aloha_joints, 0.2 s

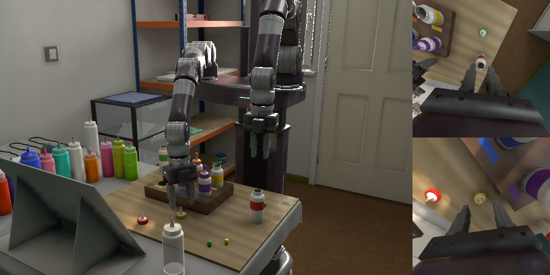R joints -27 88 4 40 3 45 -38, 553 75 63, 4 7 -100, -89 45 0, 52. L joints 13 16 45 91 0 28 0, 408 267 221, -1 0 -100, -22 98 0, 26. Torso joints 809. Base. Camera 1358 728 597, -78 -54 -30, -57 82 -1
[0.219, 0.283, 0.788, 1.593, -0.001, 0.480, 0.004, 0.28, -0.475, 1.532, 0.064, 0.695, 0.061, 0.788, -0.669, 0.56, 0.809, 0.000, 0.000, 0.000]

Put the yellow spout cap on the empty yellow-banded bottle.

[0.219, 0.284, 0.787, 1.592, -0.001, 0.482, 0.004, 0.28, -0.473, 1.560, 0.052, 0.669, 0.066, 0.797, -0.673, 0.56, 0.809, 0.000, 0.000, 0.000]
